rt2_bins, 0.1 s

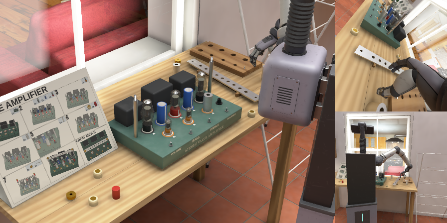R 240 -529 114, 0 1 -100, 81 59 0, 56, tips 13 5 105, 20 74 105, 5 74 105, -8 34 55. Base. Camera -132 1366 1080, 32 -78 -54, -92 -39 2

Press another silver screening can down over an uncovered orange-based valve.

0 127 117 124 128 128 124 79 128 128 128 128 128 128 128 128 128 128 128 128 128 128 128
